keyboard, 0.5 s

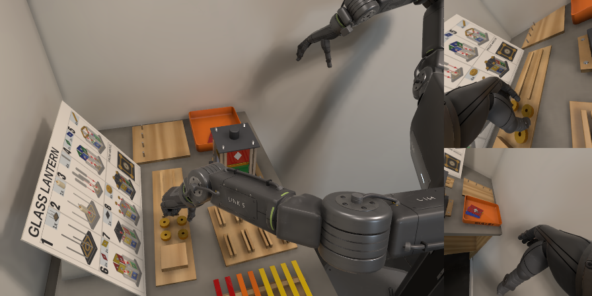R 283 444 960, 0 100 0, -85 0 53, 81, tips 13 -10 103, 18 89 104, 3 90 105, -11 90 102, -24 88 86. L -107 653 530, 0 100 0, 86 0 -51, 22, tips 12 -15 104, 13 -64 105, 5 -37 62, -8 -33 55, -18 -33 50. Base. Camera 695, -1 64 77, 100 1 0

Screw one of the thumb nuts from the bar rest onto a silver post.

L> a1 f19 w2
